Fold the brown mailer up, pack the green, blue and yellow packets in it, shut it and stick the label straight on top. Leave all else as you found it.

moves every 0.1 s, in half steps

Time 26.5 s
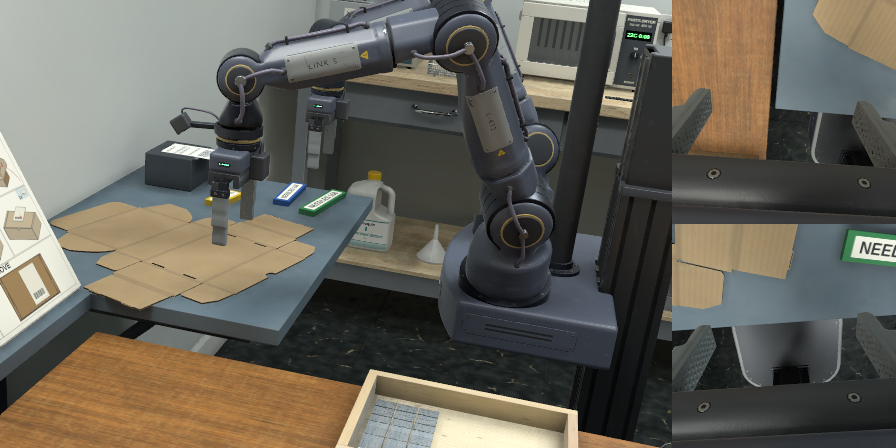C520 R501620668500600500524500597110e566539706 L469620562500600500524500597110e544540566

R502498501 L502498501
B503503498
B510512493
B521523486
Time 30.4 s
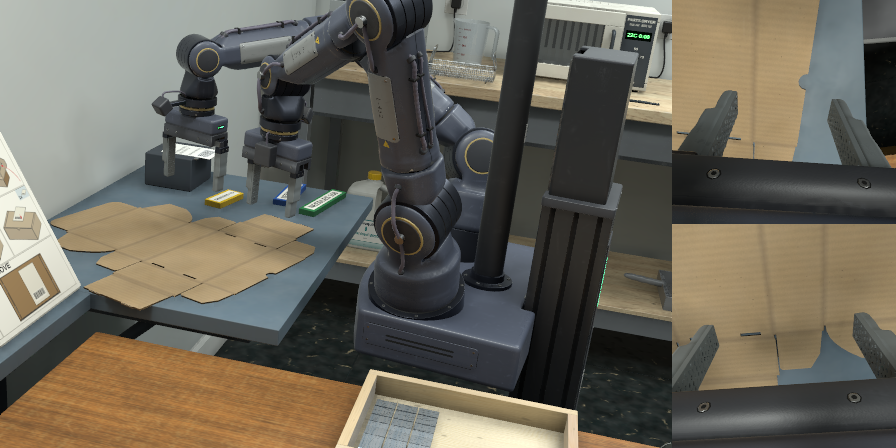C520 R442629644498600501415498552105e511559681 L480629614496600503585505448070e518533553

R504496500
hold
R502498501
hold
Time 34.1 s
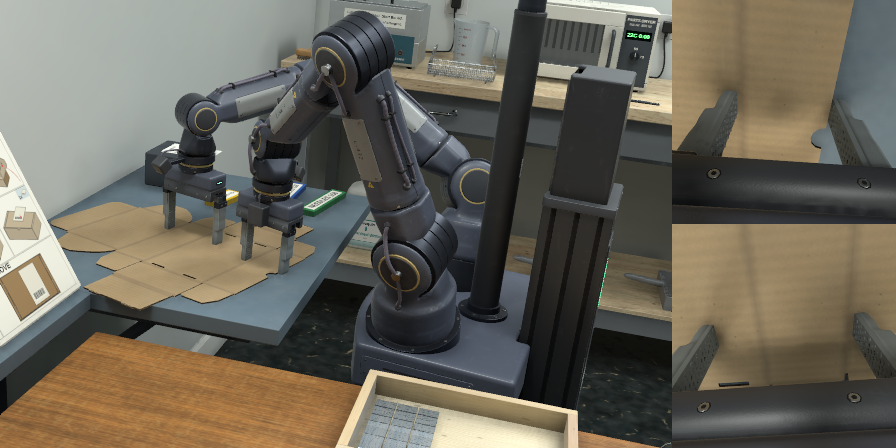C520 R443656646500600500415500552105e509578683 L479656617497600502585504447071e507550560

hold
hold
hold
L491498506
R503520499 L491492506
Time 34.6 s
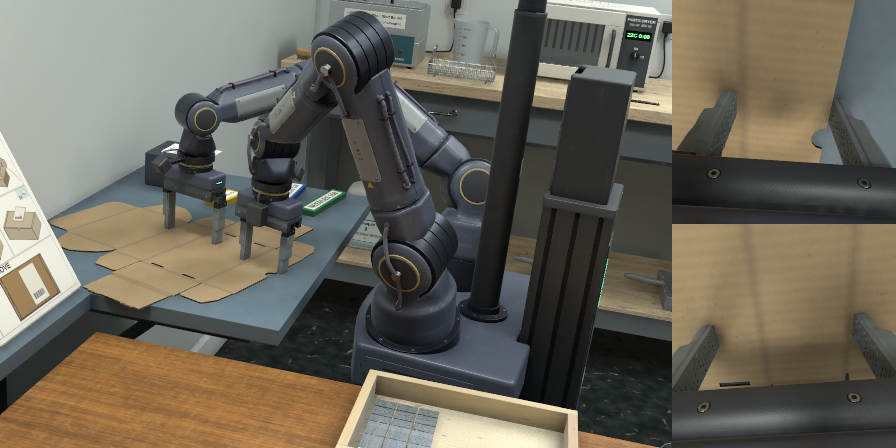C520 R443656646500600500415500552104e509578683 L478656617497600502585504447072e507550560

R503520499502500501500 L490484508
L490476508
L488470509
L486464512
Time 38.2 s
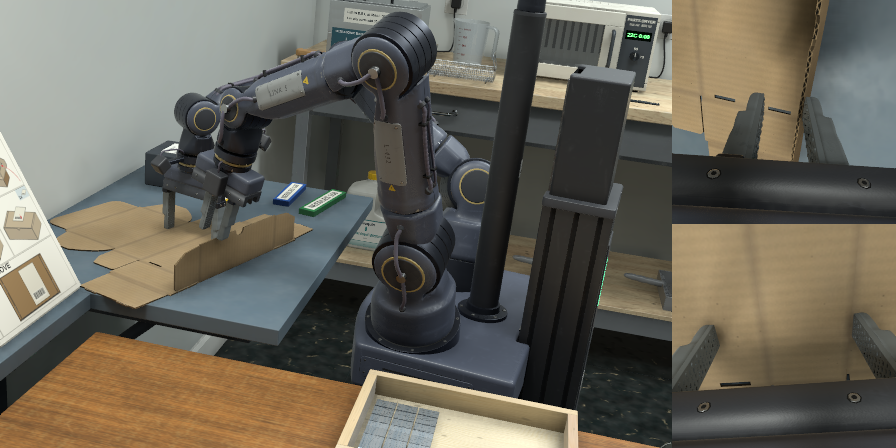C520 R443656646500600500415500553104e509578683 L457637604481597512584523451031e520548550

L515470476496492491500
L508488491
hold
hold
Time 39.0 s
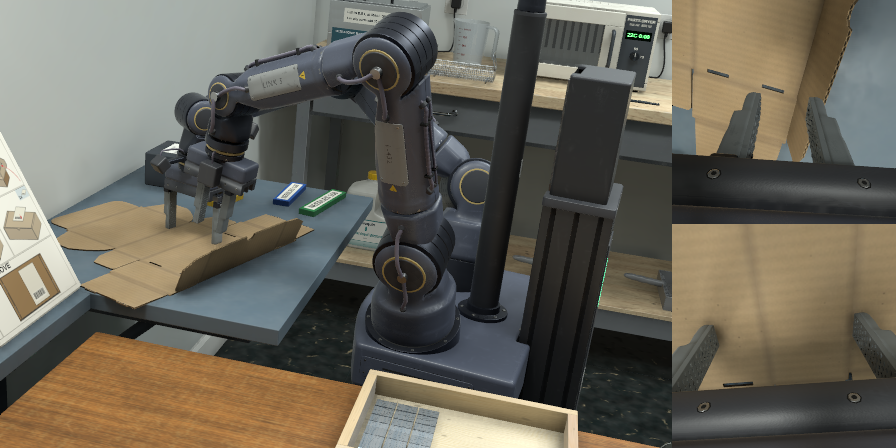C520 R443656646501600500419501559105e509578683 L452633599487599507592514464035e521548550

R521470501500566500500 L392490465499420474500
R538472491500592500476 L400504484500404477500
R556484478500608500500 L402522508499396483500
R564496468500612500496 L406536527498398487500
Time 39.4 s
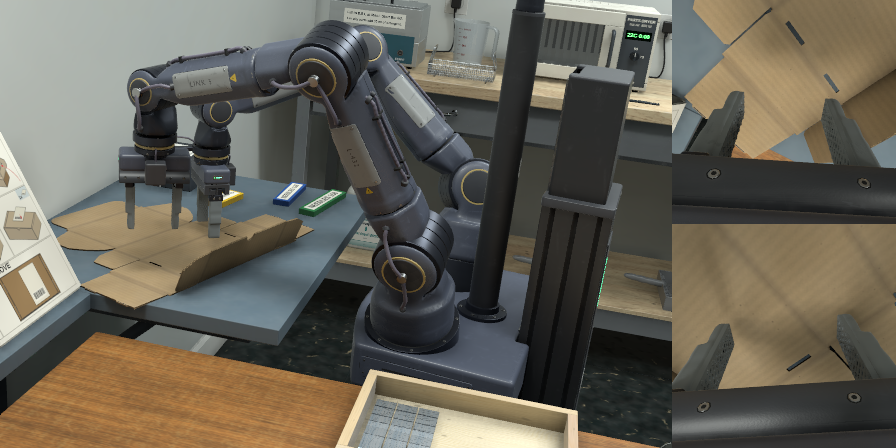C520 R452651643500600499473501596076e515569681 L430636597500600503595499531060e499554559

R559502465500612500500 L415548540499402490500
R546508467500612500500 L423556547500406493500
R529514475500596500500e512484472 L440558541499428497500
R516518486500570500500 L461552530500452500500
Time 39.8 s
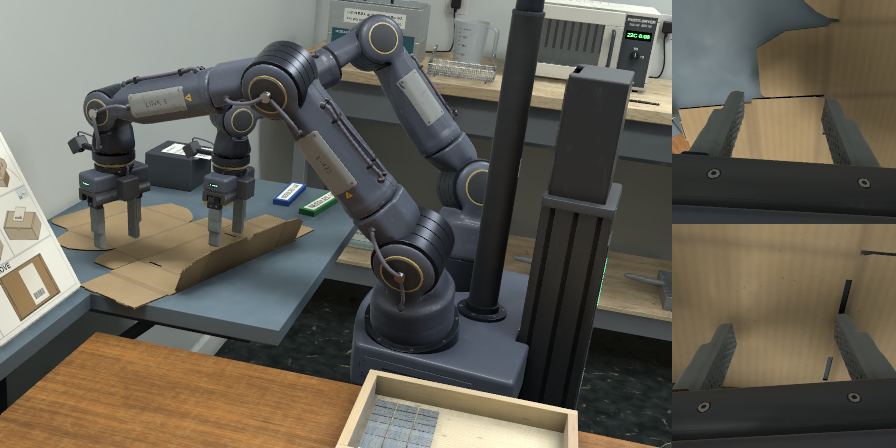C520 R460654637500600500545500589076e521562674 L415647605504600504561495579060e482564571

R508520495500540500500 L481534516502476501500
R504520498 L494516506501492503500
R502518501 L502504501
R502516501
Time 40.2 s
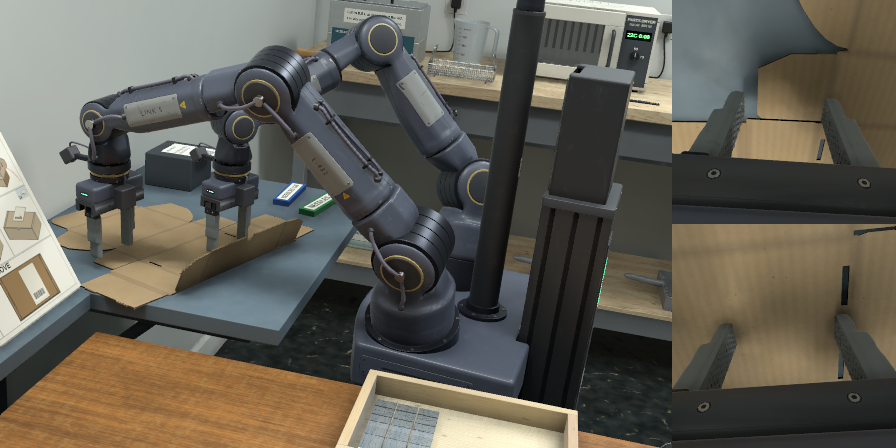C520 R460656637500600500555500583076e521562672 L414651607502600504555495583060e480566574

R502518501 L502500501
hold
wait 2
L503516502
L505530503
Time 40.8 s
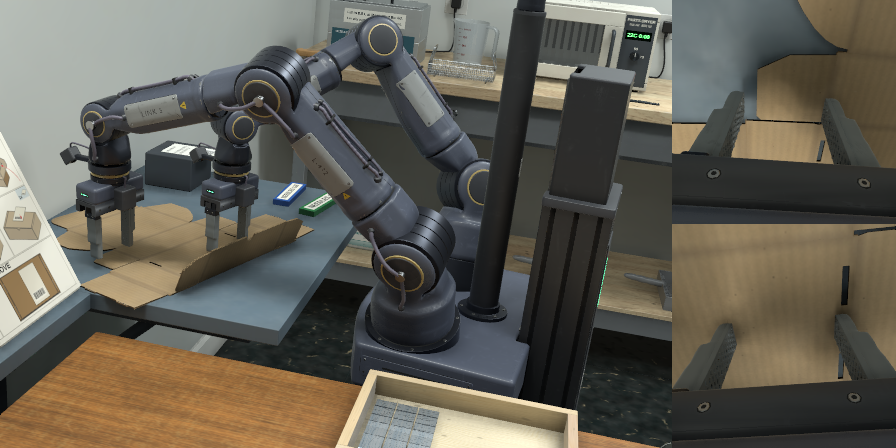C520 R460656637500600500555500583076e521563672 L414652607502600504555495583060e479567574

L505530503
L504518505
L508508507
L510504511
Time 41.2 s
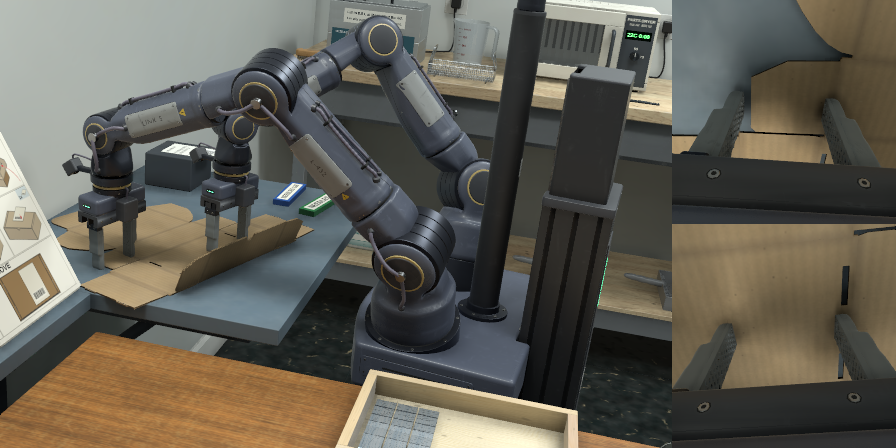C520 R460656637500600500555500583076e521563672 L414656608502600504555496583060e479567575

L511504513501500498500
L509502512
L506498509
L506494509
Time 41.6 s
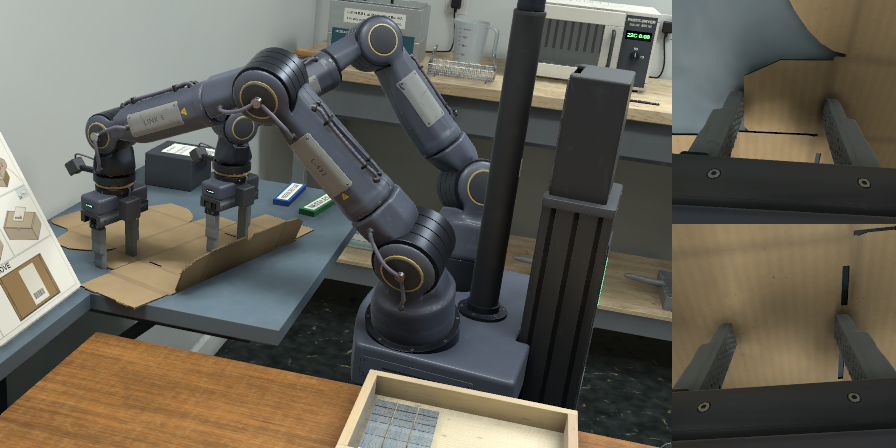C520 R460656637500600500555500583076e521563672 L415656608502600504555496584061e479567575

L506484509
L508478510
L509472512
L511470516
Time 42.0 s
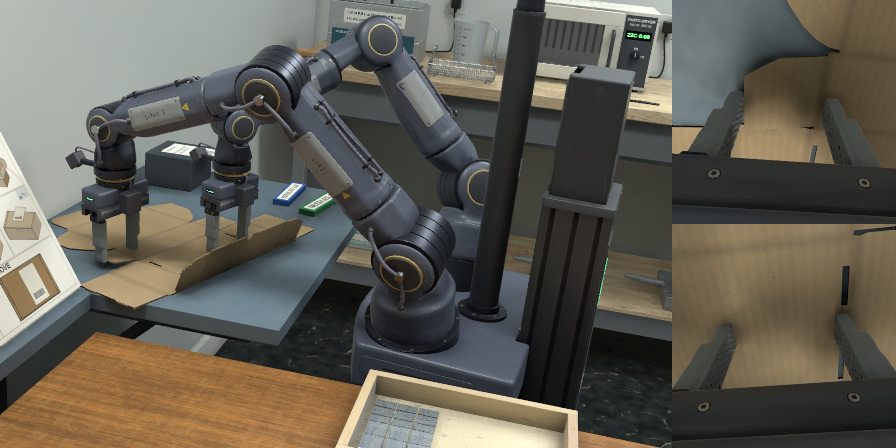C520 R460656637500600500555500583076e521563672 L415653609502600503555496584061e480566575

L514468520
L516470524
L518472528
L519476526
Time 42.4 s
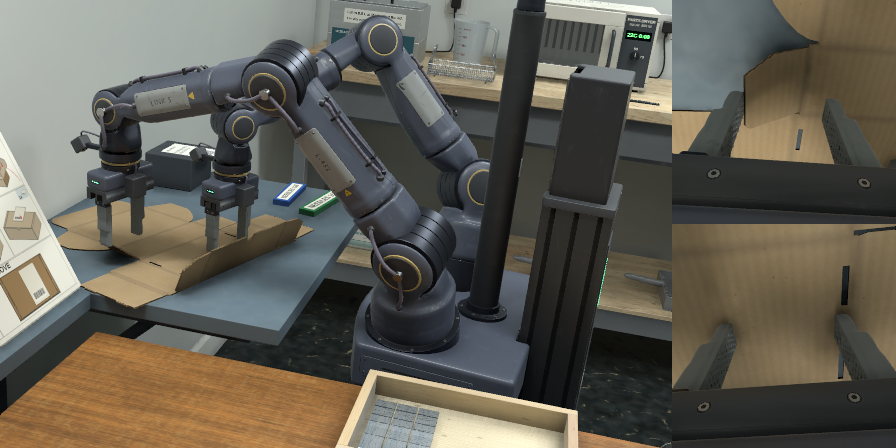C520 R460656637500600500555500583076e521563672 L417646612502600503555497584061e482564576

L504488505511500493500
L488502481520500486500
L480516467521500485500
L483524473520500486500
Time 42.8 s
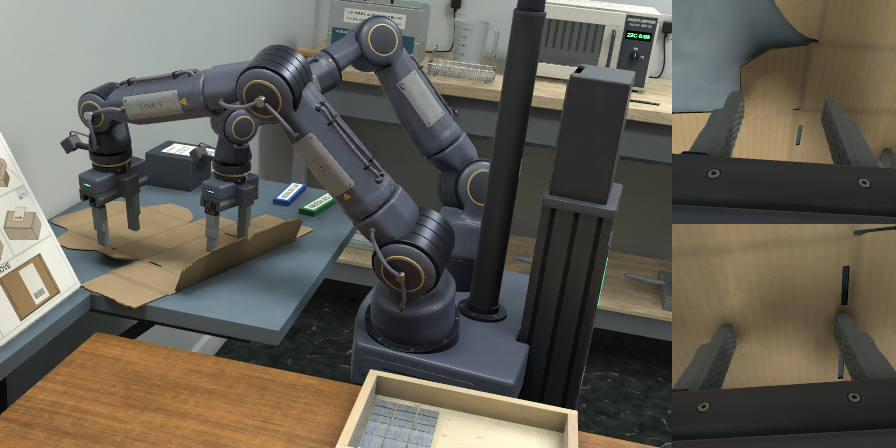C520 R460656637500600500555500583076e521563672 L415646609509599513554484583060e480567572

L492526486519500488500
R502518501 L500526500516500489490
L511510513506502490500
L515494521497504489475
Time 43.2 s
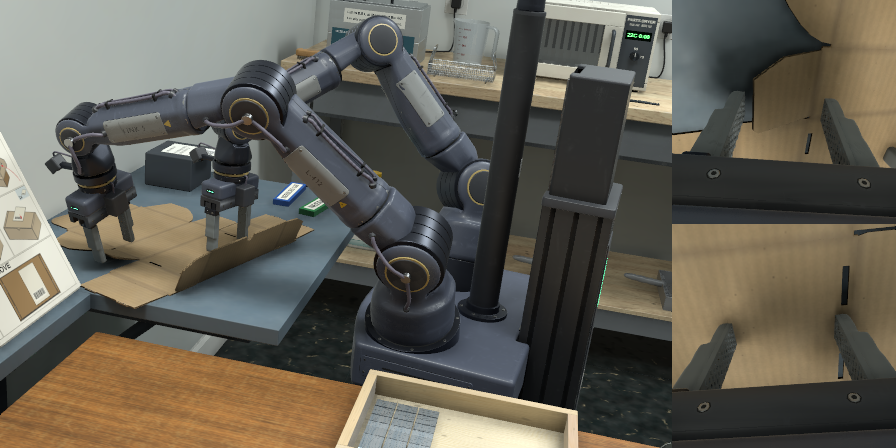C520 R460656637500600500555500583076e521563672 L415651608517596523552471580052e475571569

L517480527484506488500
L521482531473506486477
L514486523467506489500
L511492513467506489479
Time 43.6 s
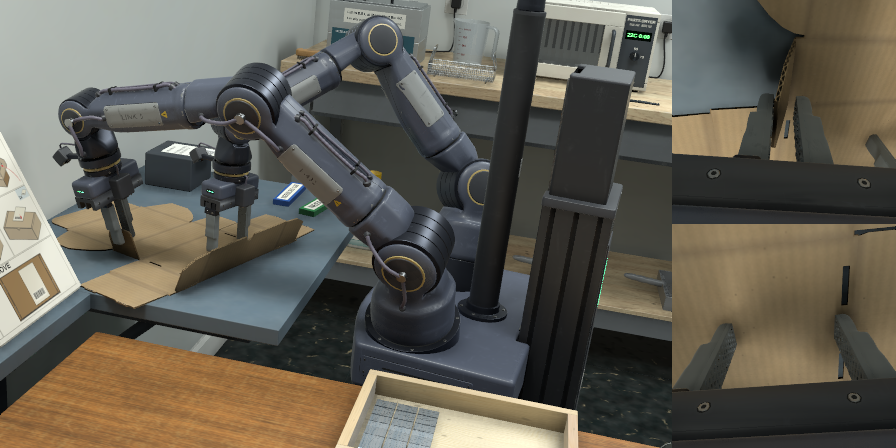C520 R460656637500600500555500583076e521563672 L418647613526596506554480582015e473574579

L508498507470506489500
L506502506474504489500
L504504505475502494500
L503504507477500500500
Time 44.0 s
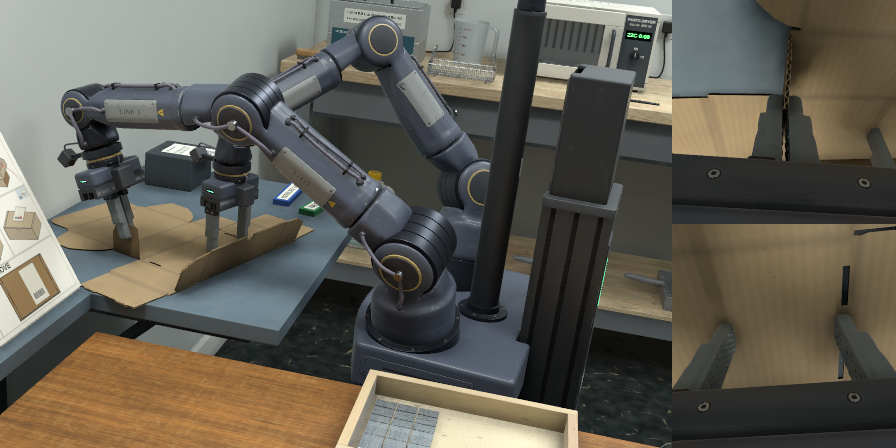C520 R460656637500600500555500583076e521563672 L419647614532594487555492583002e470580589

L502504504484500500500
hold
L500506500497500498500
hold
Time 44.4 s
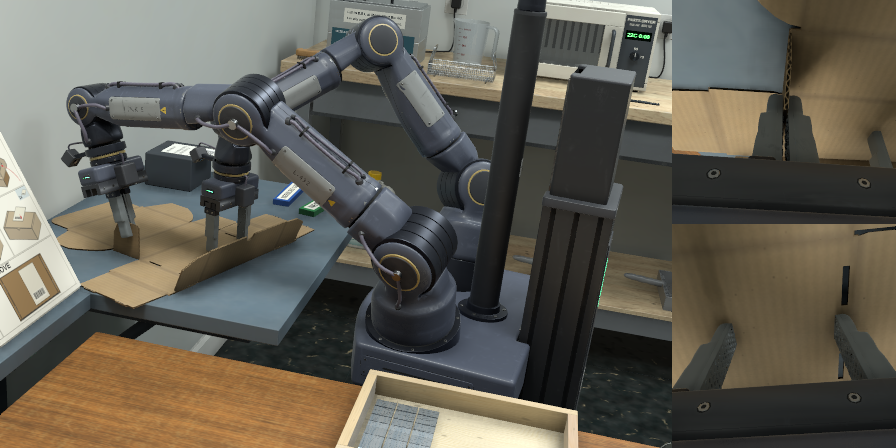C520 R460656637500600500556500583076e521563672 L419647615531593482555498583002e470581592

hold
L504502498506500513500
L510498495515500530500
L515496490525498543500
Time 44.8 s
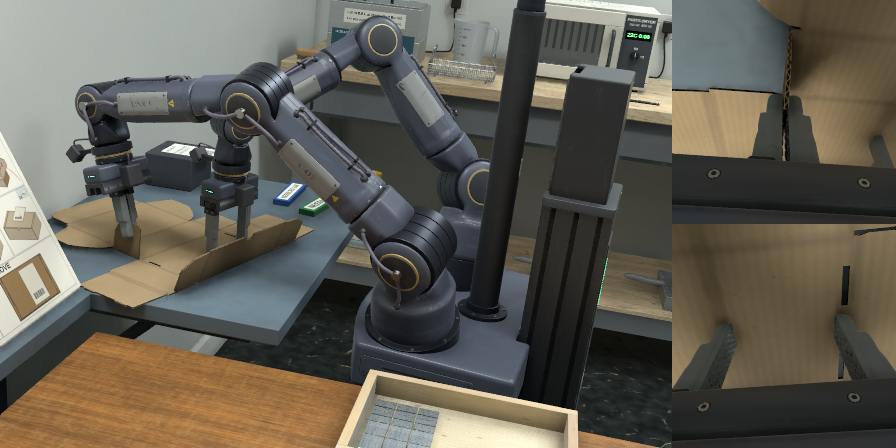C520 R460656637500600500556500583076e521563672 L420646615521597486555500583002e475573587

L520494486533498550500
L524496484537500555500
L527498483537500555500
L528502482534500549500
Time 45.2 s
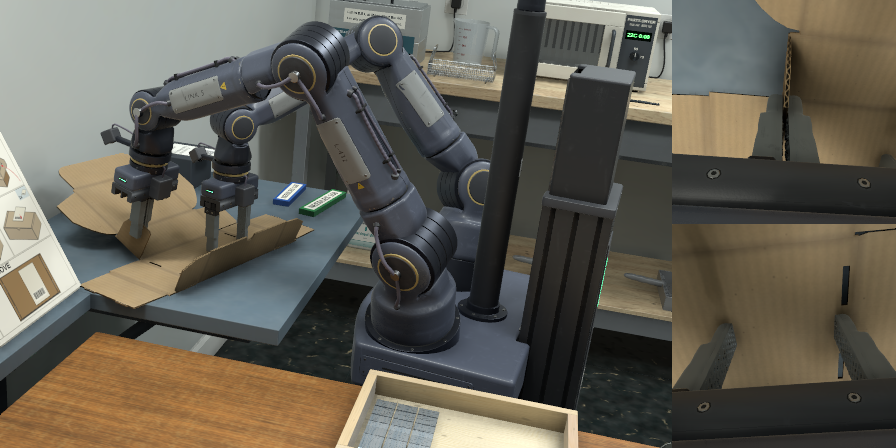C520 R460656636500600500555500584076e521563672 L424645612481598511555501584002e495554568

L530506481527500540500
L530510481520502529500
L530516481514502520500
L532522482509502512500
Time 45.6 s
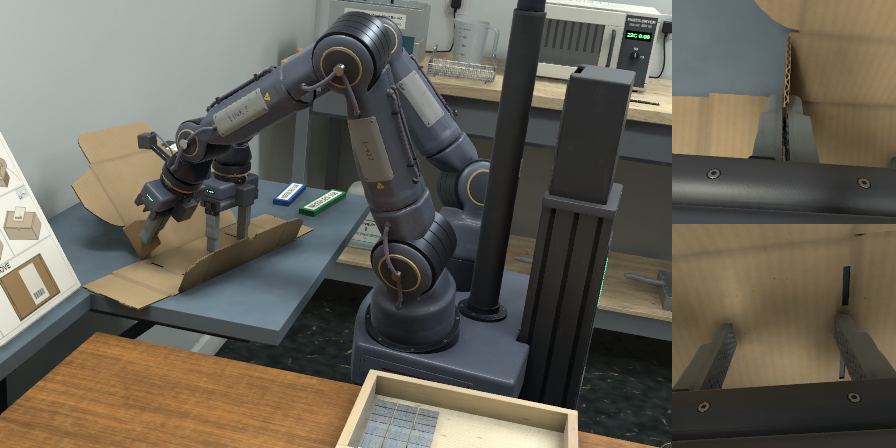C520 R460656636500600500554500584076e521563672 L428645609456585529554500584002e508550558

L532530482503502507500
L531536484501502503500
L527540486500500500500
L522542487500500500500
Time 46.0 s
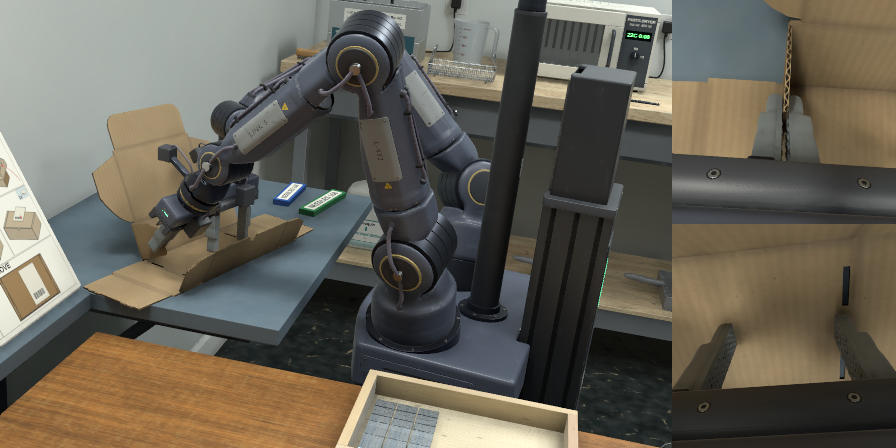C520 R460656636500600500554500584076e520563672 L432648606448578533554500584003e511549556

L518542490500502500500
L511540493
L507534497497500493500
L503528499
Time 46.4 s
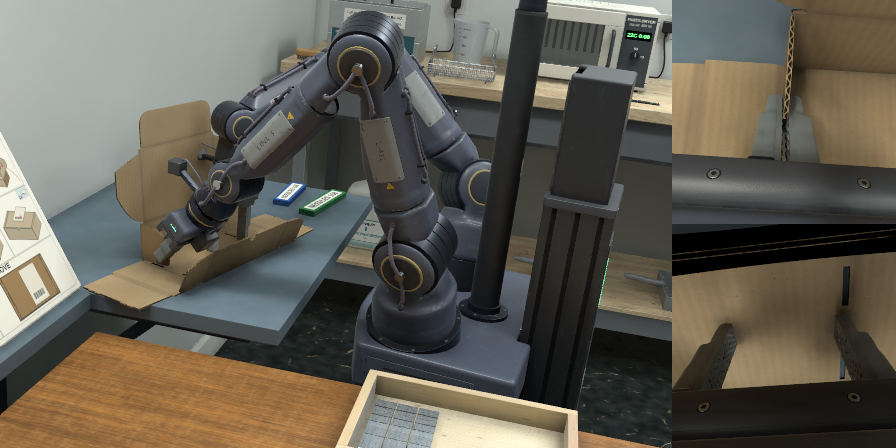C520 R460656636500600500554500584076e521563672 L435651605445575536555500584003e511549556

hold
hold
hold
L498512503494500491500
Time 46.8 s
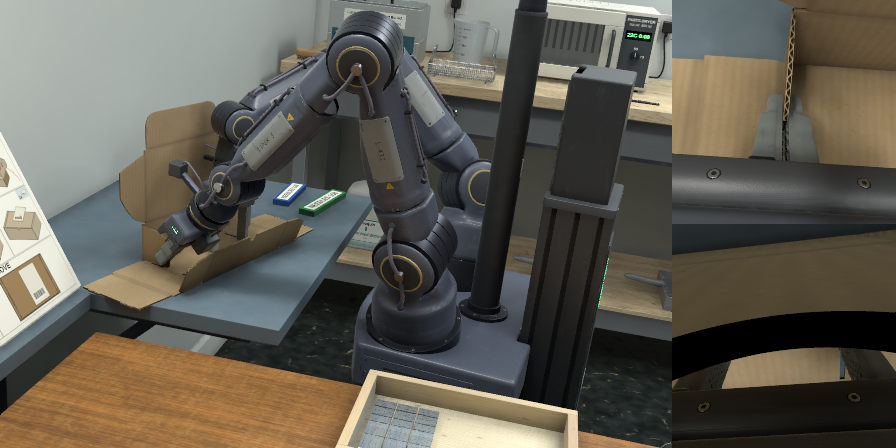C520 R460656636500600500554500584076e521563672 L435652605445576535554500584002e510549556

R501512503 L496506502491500488500
R501482503 L497502501491500488500
R502450504497500501477 L500498500492500490500
R510430511493500508500 L500498500
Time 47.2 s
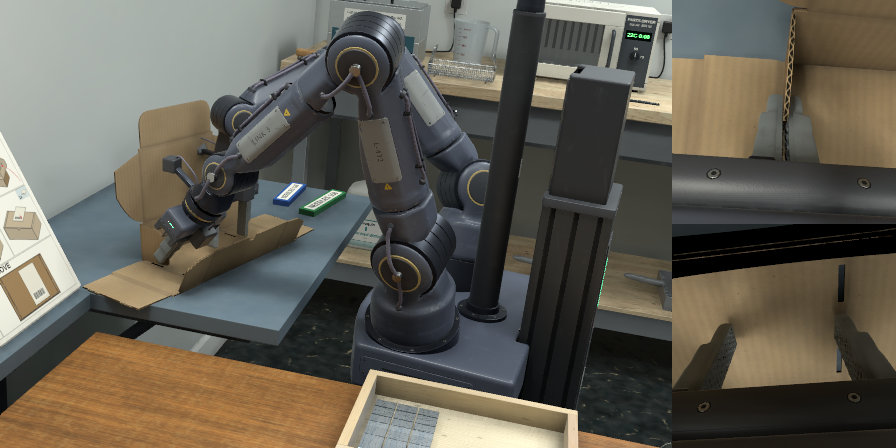C520 R460652637500600500555500584076e522561673 L435651605450581532554500584002e511549556

R520436521489500514460
R531454533484502523460
R535468542478502529460
R538484553474502531460
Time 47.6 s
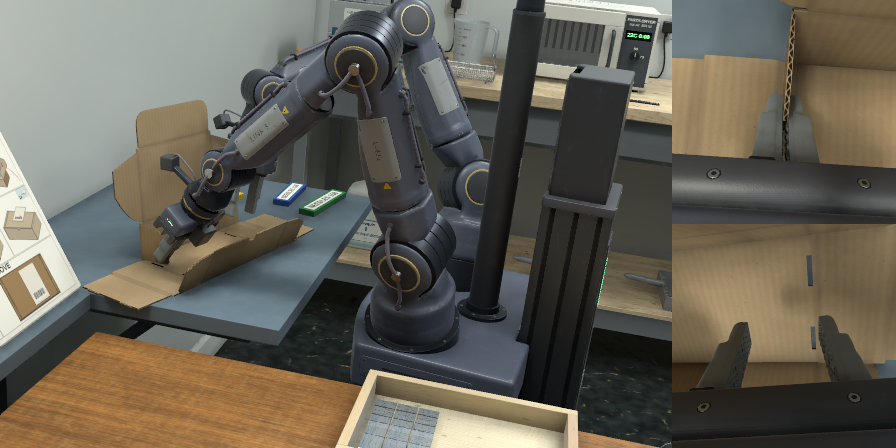C520 R466641643485598488554518582045e538553684 L435651605451581531554500584002e511549556

R538496561474502531460
R539504566473504533464
R536508568470506533500
R515512568471506532500
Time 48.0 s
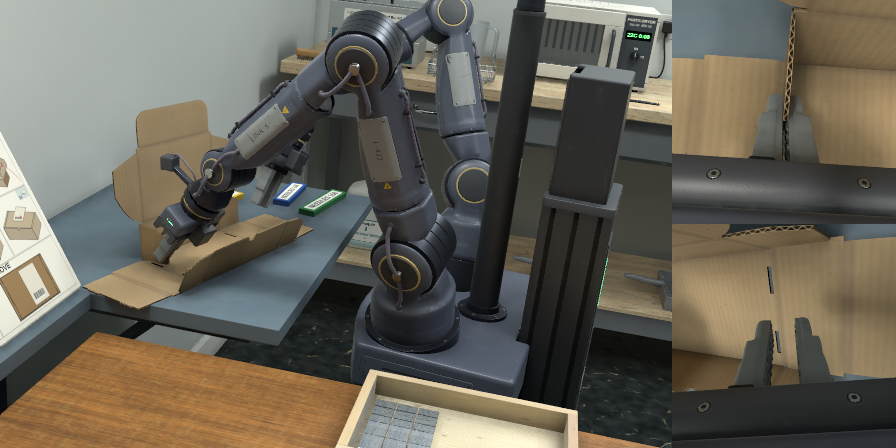C520 R473642657462587469548547574009e558550698 L435651605451581531554500584002e511549556

R496516568475506529500e534516549
R485518568479506527500e515524552
R462520563482506522500e485534559
R430522558486506515500e451546561
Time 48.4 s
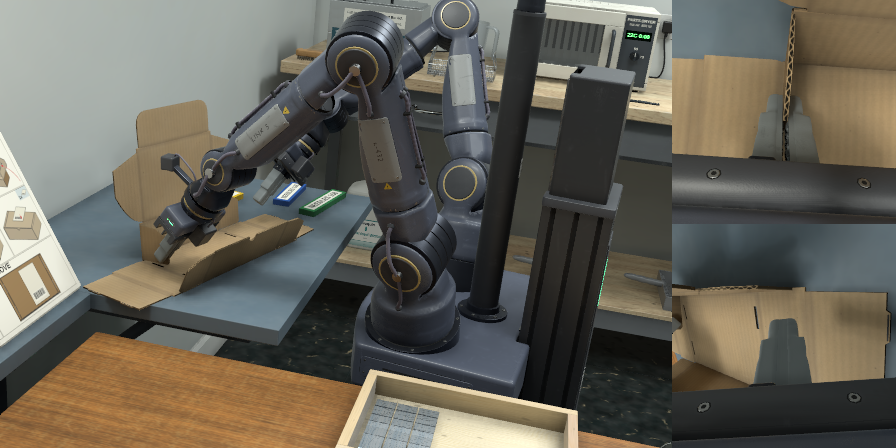C520 R469645671444572458540567562000e562555709 L435651605451582531554500584002e511549556

R423518519492502509500e437540539
R438512474
R485502444
R527500439
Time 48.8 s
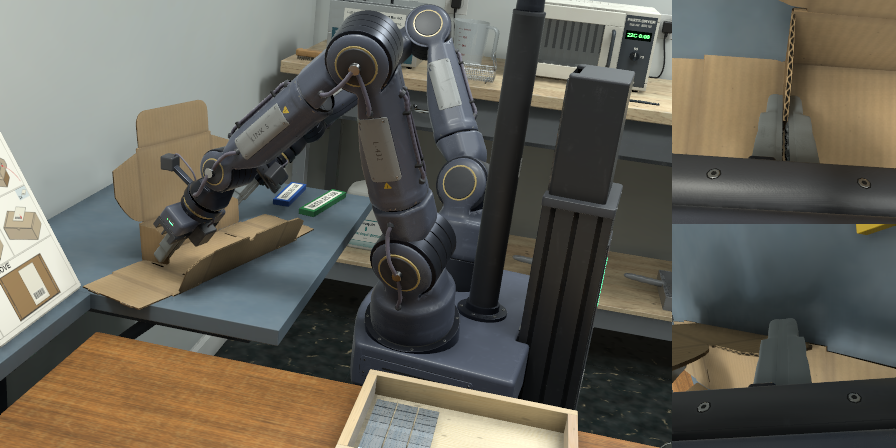C520 R458648668441568456538571559000e551560713 L435651605451581531554500584002e511549556

R543498444505504499500 L501502498500500500500
R532500444513506498500
R519500446518506497500
R506500455518506497500
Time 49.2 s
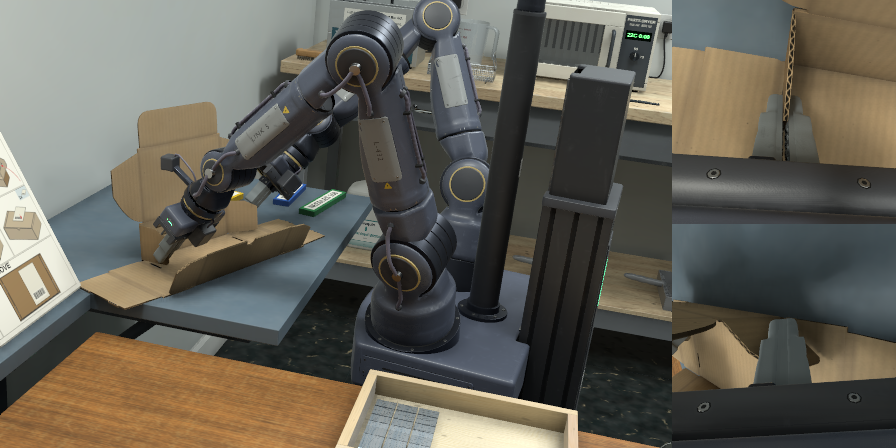C520 R464648658441572464541566563000e552553701 L435651604451581531554501584002e511549556

R496500460518504497500
R490500466518504497500e485476405
R489500468519504495500e488482401
R485500467522506495500e490488386
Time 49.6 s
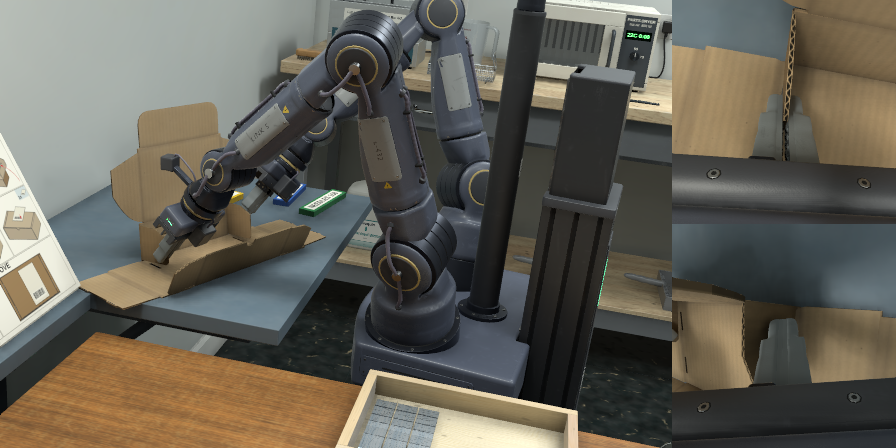C520 R463648650442578476545556570000e550547681 L435651604451581531554501584002e511549556

R473500467527506493500e490496363
R463498468526506495500
R462496482
R470498496504500500500
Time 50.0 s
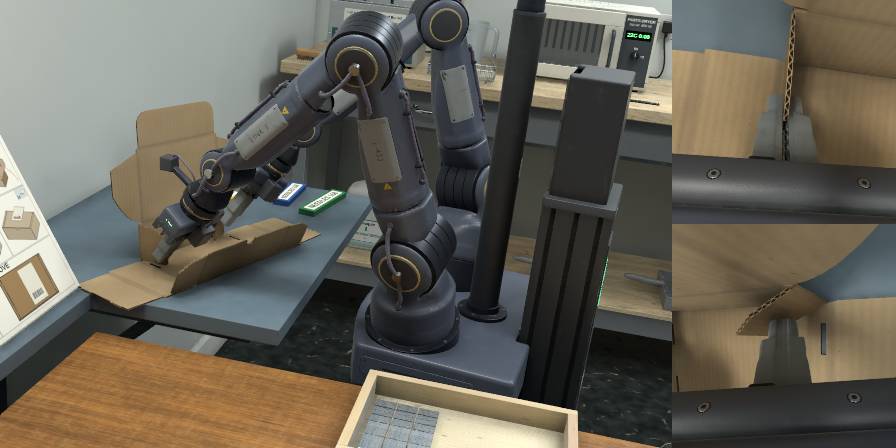C520 R457648644444582490550543576000e548548658 L434651604451581531554501584002e511549556

R477500503
R496500500498498499500
R524498496496496495500
R549498500495494490500
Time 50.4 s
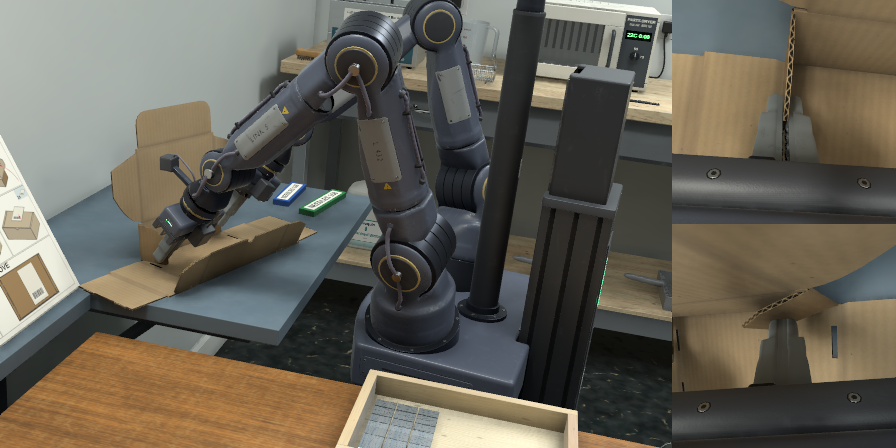C520 R455648644445583489549543576000e546548659 L434651604451581531554501584002e511549556

R565500512493492484500
R572500528492490479500
R580500546491488473500
R567498543491490476500
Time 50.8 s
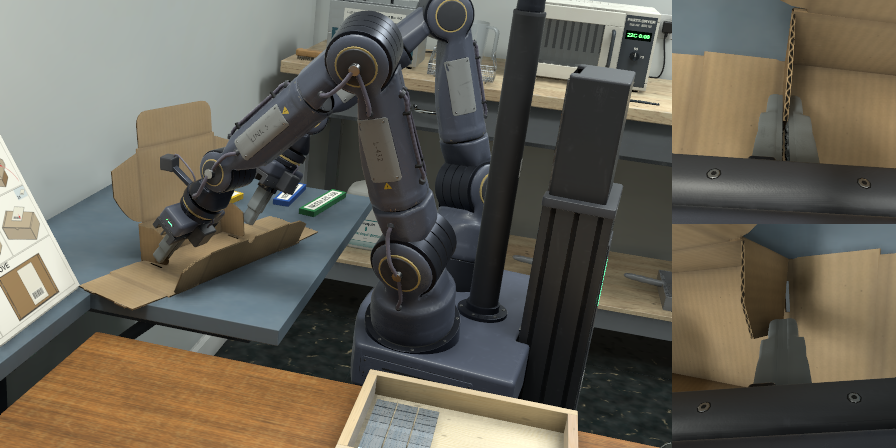C520 R470648649459589481550540577000e553545672 L435651605451581531554501584002e511549556

R538498526
R510500506500498496500
hold
hold
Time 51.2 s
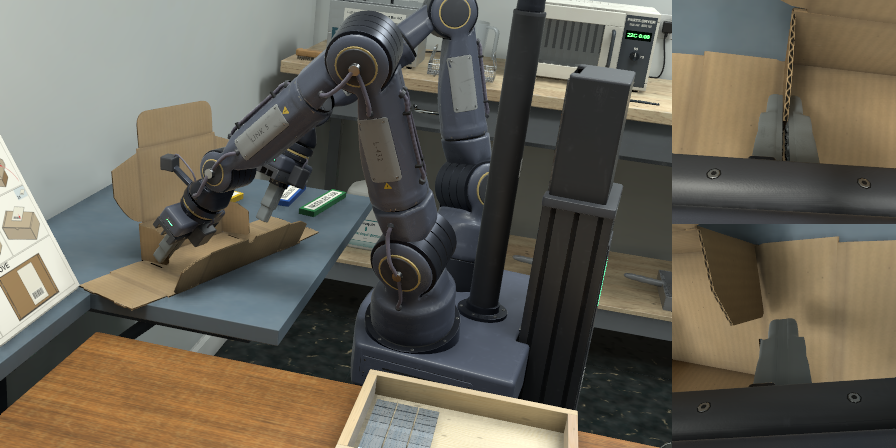C520 R475648652465591478550538578000e555545676 L435651605451581531554501584002e511549556

R540500515499498490500
R577500523495494481500
R598498508492492479500
R598498482490492482500
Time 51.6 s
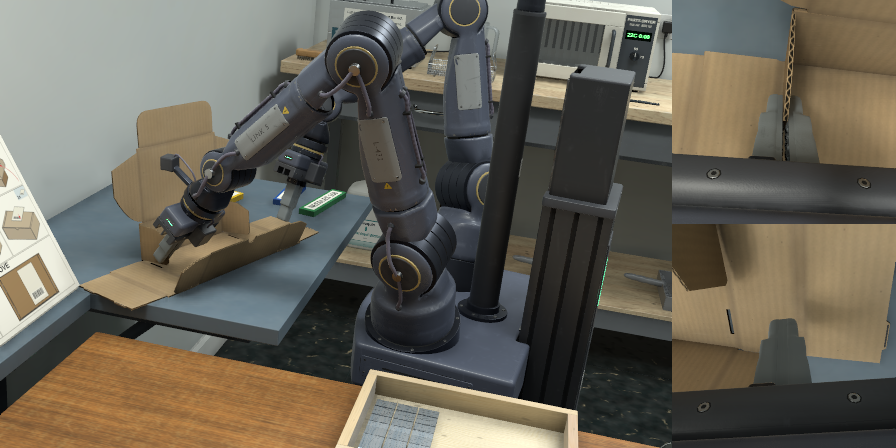C520 R487648655475593474551535578000e562544681 L435651605451581531554501584002e511549556

R588500455493494489500
R566500437
R525500436
R483498447
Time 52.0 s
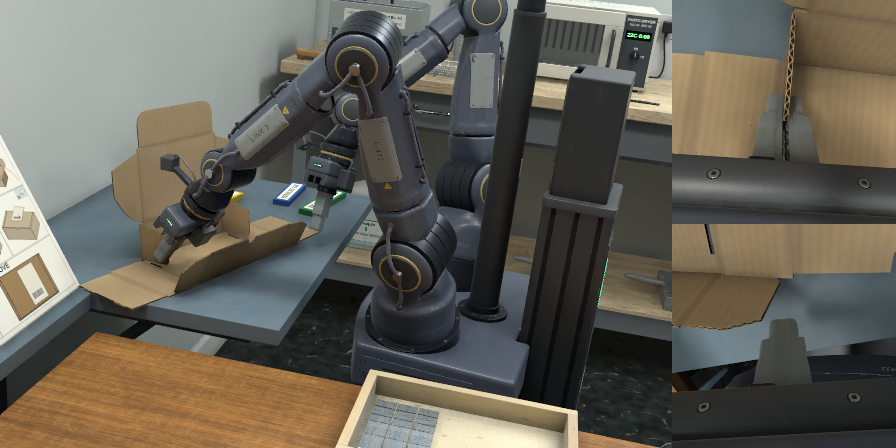C520 R500648644481594471551535579000e569544682 L435651605451581531554501584002e511549556

R442498495
R419500537
R407500544
R410500518500500500500
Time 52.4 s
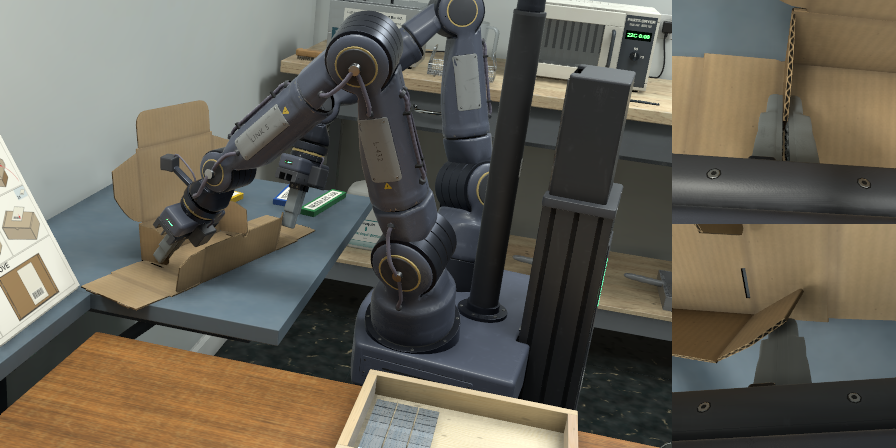C520 R485648647481594471551535579000e556545678 L435651605451581531554500584002e511549556

R423498484
R438498463
R464498452
R478498447
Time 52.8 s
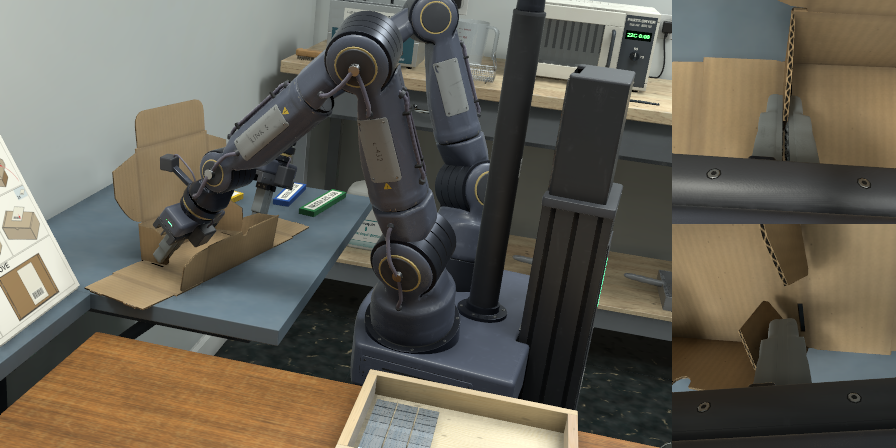C520 R472648641482594471551534579000e545548672 L435651605451581532554500584002e511549556

R500498451
R513498459
R520500468
R516500482e508496486
